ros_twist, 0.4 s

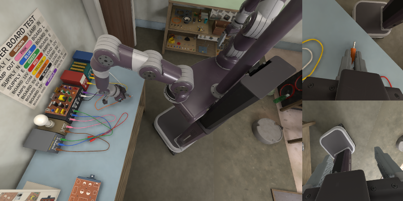R 189 -353 226, 0 0 -100, -35 -94 0, 94. L 281 380 48, -8 -49 -87, -99 16 0, 11. Base. Camera -148 513 872, 35 -27 -90, -56 -83 4

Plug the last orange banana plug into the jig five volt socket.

right_twist: {linear: {x: 0.000, y: 0.000, z: 0.000}, angular: {x: 0.00, y: 0.00, z: 0.00}}
right_gripper: {position: 0.094}
left_twist: {linear: {x: -0.003, y: 0.024, z: 0.082}, angular: {x: 0.00, y: -0.01, z: 0.65}}
left_gripper: {position: 0.000}
cmd_vel: {linear: {x: 0.000, y: 0.000}, angular: {z: 0.000}}
